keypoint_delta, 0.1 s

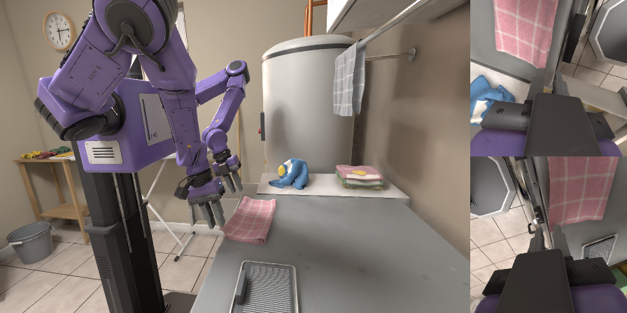R -74 327 537, 25 97 -8, 94 -26 -22, 20. L -15 321 754, 33 94 -7, -92 33 22, 20. Base. Camera 1222, -2 25 97, 100 6 0

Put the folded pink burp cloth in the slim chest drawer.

R526472492463501510465514510 L528472494458504509461518508 B500500500
